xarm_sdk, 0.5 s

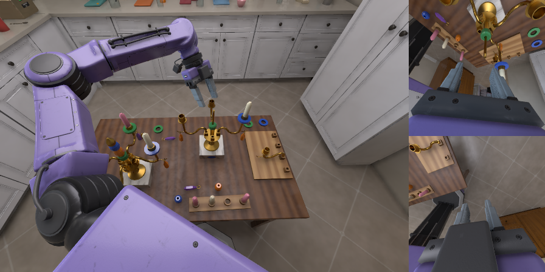R 522 -359 407, 0 0 -100, 39 -92 0, 35. L 515 238 357, -13 -49 -86, 97 -26 0, 58. Base. Head 29 54. Camera 114 35 747, 51 28 -81, 48 -88 0
right.set_servo_cartesian([522.5, -358.8, 406.9, 180.0, 0.3, 23.1])
right.set_gripper_position(320)
left.set_servo_cartesian([514.5, 238.4, 356.6, 179.9, 30.5, 74.8])
left.set_gripper_position(527)
base.move(0.0, 0.0, 0.0)
head.move(28.6, 54.3)

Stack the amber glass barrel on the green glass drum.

right.set_servo_cartesian([522.4, -359.2, 406.7, 180.0, 0.2, 23.1])
left.set_servo_cartesian([417.9, 154.0, 370.5, 179.8, 0.9, 75.9])
head.move(28.5, 54.3)
